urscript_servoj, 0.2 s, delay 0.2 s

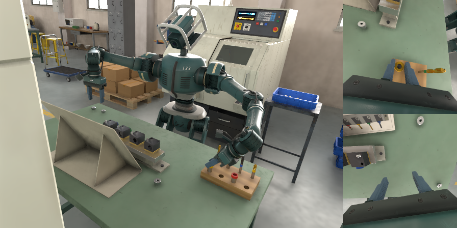R joints 115 62 -104 103 -77 96 41, 439 -313 182, 0 -1 -100, 0 -100 1, 66. L joints 85 48 -94 45 -49 93 -106, 541 351 72, -13 -63 -76, -98 19 0, 26. Torso joints 366. Base. Camera 1327 496 631, -84 -35 -41, -41 91 6
servoj([2.0123, 1.0742, -1.8172, 1.8034, -1.3419, 1.6696, 0.7167]) # right
rq_move(103) # right
servoj([1.4810, 0.8378, -1.6321, 0.7855, -0.8476, 1.6289, -1.8442]) # left
rq_move(196) # left
set_torso([0.366])
set_base([0.000, 0.000, 0.0000])

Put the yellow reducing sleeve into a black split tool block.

servoj([1.4788, 0.8433, -1.6319, 0.7942, -0.8479, 1.6254, -1.8430]) # left
rq_move(225) # left
